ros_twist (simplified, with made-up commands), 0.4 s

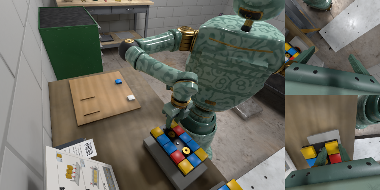R 451 -156 119, 0 0 -100, -84 54 0, 37. L 505 356 258, 0 0 -100, 0 100 0, 110. Base. Camera 882 -148 625, -70 -25 -67, -40 91 7

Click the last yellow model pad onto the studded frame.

right_twist: {linear: {x: 0.001, y: 0.002, z: -0.013}, angular: {x: 0.00, y: 0.00, z: 0.00}}
right_gripper: {position: 0.001}
left_twist: {linear: {x: 0.000, y: 0.000, z: 0.000}, angular: {x: 0.00, y: 0.00, z: 0.00}}
left_gripper: {position: 0.110}
cmd_vel: {linear: {x: 0.000, y: 0.000}, angular: {z: 0.000}}
